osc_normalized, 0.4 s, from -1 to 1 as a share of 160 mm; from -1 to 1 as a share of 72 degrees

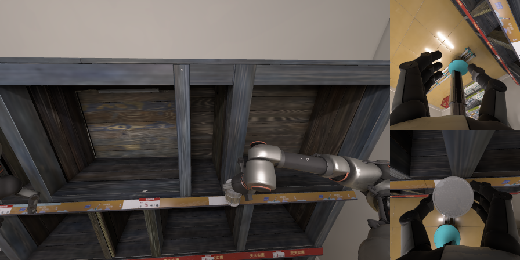R 466 -398 109, 58 -22 -79, -35 -94 0, 70, tips 0 -47 145, 23 36 147, 0 40 147, -23 37 147. L 640 344 155, 0 0 -100, 30 -95 0, 51, tips 0 35 145, 23 -34 147, 0 -33 147, -23 -33 147. Base. Head -26 20. Camera 134 -41 550, 85 -41 -35, -43 -90 0

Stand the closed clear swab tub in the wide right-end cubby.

[-0.222, -0.534, -0.005, 0.002, 0.000, -0.009, 0.13, 0.000, 0.000, 0.000, 0.000, 0.000, 0.000, 0.000, 0.000, 0.000, 0.000, 0.000, 0.000, 0.000, 0.000, 0.000, 0.000, 0.000, 0.000, 0.21, 0.000, 0.000, 0.000, 0.000, 0.000, 0.000, 0.000, 0.000, 0.000, 0.000, 0.000, 0.000, 0.000, 0.000, 0.000, 0.000, 0.000]
